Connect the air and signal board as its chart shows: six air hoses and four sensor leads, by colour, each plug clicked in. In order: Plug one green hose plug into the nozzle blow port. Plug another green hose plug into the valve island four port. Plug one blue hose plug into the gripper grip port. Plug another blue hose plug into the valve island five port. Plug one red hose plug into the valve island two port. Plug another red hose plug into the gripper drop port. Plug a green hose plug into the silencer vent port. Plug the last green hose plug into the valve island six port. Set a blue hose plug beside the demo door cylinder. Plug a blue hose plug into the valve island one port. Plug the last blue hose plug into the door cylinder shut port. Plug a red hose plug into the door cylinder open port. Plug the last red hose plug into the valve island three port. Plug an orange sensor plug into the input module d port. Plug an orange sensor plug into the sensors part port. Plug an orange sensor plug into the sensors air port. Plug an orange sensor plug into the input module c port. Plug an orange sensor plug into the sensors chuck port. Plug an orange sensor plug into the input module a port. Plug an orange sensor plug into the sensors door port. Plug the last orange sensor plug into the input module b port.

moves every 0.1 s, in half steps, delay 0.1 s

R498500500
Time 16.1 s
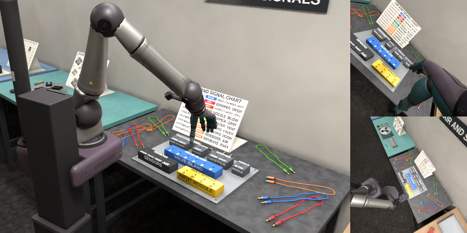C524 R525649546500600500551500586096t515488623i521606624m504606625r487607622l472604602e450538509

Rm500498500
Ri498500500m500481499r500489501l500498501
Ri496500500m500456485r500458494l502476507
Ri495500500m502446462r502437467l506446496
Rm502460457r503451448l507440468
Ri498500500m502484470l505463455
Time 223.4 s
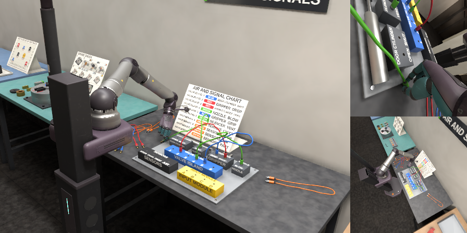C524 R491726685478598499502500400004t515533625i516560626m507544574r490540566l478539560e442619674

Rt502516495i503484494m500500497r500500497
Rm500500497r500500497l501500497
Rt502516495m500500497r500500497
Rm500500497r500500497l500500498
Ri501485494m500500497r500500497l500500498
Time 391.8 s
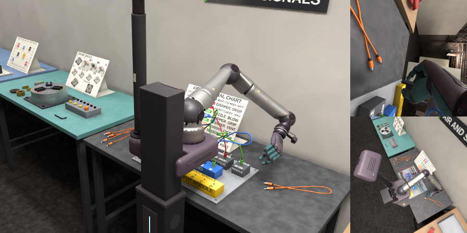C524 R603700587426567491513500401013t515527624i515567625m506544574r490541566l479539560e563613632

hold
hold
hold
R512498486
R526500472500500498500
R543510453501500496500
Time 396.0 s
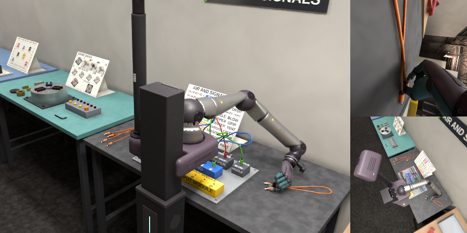C524 R614730576421560490512500401002t514535624i516560625m506544569r491540561l479539555e581640619

hold
Rt501508498i501493498m500500497r499501498l500501499
R500498498t502512497i502489497l500501499
R500492498t502513496i502488496m500501497l500501499
R506474499r500501499l500501499
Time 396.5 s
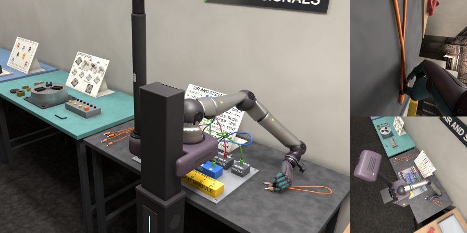C524 R614730576421560490512500401001t515536624i516560625m507544565r490541558l479541552e581640619

R514454500i502487496
R535426501499500496500r500501499
R555402500501500494500
R565384500501500492500e508446489
R567376500500500490500
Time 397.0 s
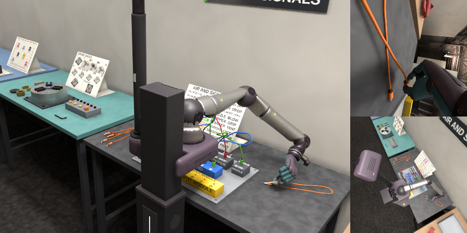C524 R619719576422561490512500401001t515536624i516559625m507545563r490542556l478542551e582634618

R567374500500500490500r500501499
R567374500502500490500
R565374500502500490500
R563374501502498490500
R563372501500498490500
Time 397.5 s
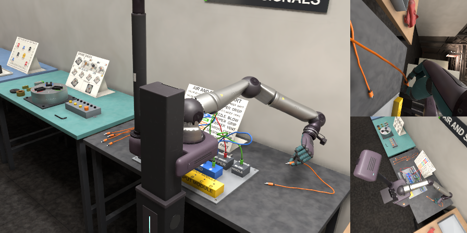C524 R634693576427567491512500401001t515536624i516559625m507545563r490543556l478542551e584622614

R561370501500498490500
R549368501500496490500t502515495i503484494
R532364499502494490500t502518493i503481492
R506362497502492490500t502517494i503483493m500500499
R481360495502492490500t501512496i501488496l500500499e454418517
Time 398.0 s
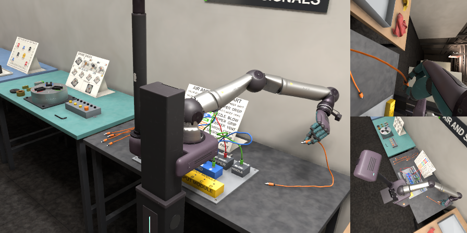C524 R646666576432573490515500401001t515536624i516559625m507545563r490543556l478542551e587612607

R457366494501490492500
R439370495501488494500
R428374495500488498500t502514496i502486495
R424376495500486500500t502517494i503483493
R424378493500486500500t503520492i504480491
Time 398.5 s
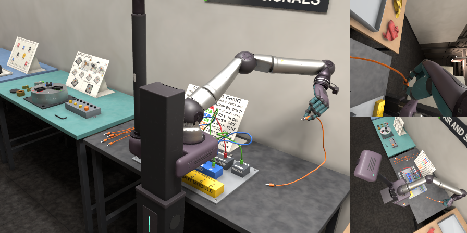C524 R638638575438577486522500402001t515536624i516559625m507545562r490543556l478542550e573592613

R424378493500486500500t503523491i504478490
R424378493500486500500t503526489i504475489
R424378493498486500500t504528487i502473486
R424378493498486500500t507527487i501473486
R424380493498484502500t509525489i503476488
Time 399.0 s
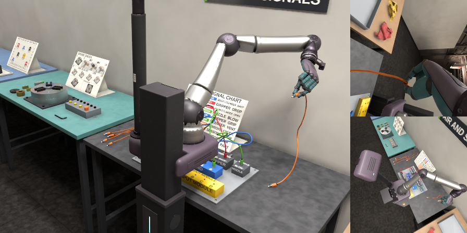C524 R623612574440577480532500405000t511537623i518558625m507545562r490543556l478542550e554574613

R426382493500484502500t509527487i504473486
R432388494500482502500t509528487i505473487
R453404495500482502500
R477426497500480502500t505528487
R504454499500480500500
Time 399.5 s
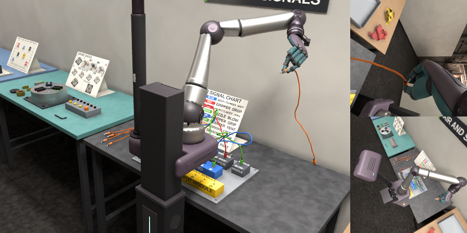C524 R608588573443577472544500410000t516537624i516558625m507545562r490543556l478542550e537562607

R522476499500478500500t503521491i503480491
R534492499500478500500t502513496i502488496r500501500
R540498498500478500500t502512496i502489496
R544498497500478500500
R544500497500478500500
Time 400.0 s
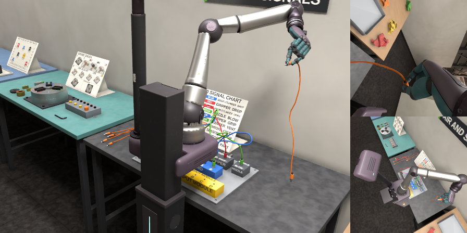C524 R613582573447577463557500418001t516536624i516559625m507545562r490543556l478542550e536560605

R544500497500478500500
R544500497500480500500
R546504497500480498500
R546510499500478498500
R544520499500478498500
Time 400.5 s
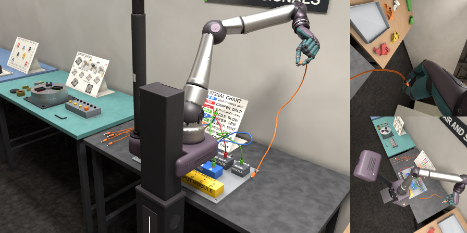C524 R623582573453577456569500428001t516536624i516559625m507545562r490543556l478542550e540562605

R544530499500478500500
R538538498500478500500
R532540497500478500500t500512496i502488496
R520540499502478498500t500514495i502486495
R510540498502478498500t501517494i503483494
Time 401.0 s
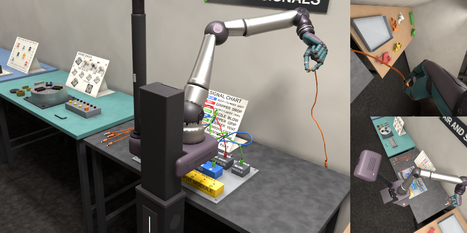C524 R632589573461576448580500440001t516536624i516559625m507545562r490543556l478542550e542562605

R504540499502478498500t502520492i504480492e470490501
R500540498500480500500t501512496i502488496e470490501
R498540498500482500500
R498540498500484500500
R498540498500486500500
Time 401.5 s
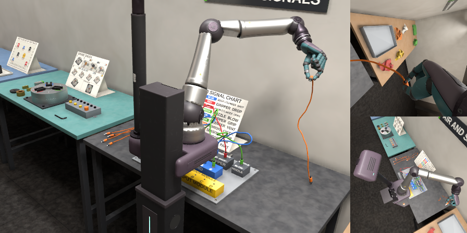C524 R634597573469577444588500452001t515536624i517559625m507545562r490543556l478542550e536560605

R498540498500488500500
R498538498502490498500
R498536498502492498500
R498532498
R498528498
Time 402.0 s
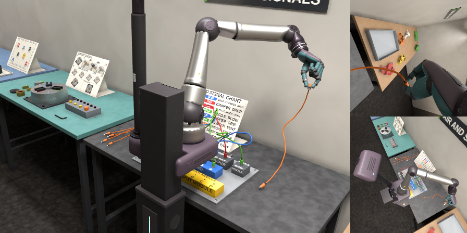C524 R634606573475577441592500460001t515536624i516559625m507545562r490543556l478542550e533559604

hold
R500508498
hold
hold
hold
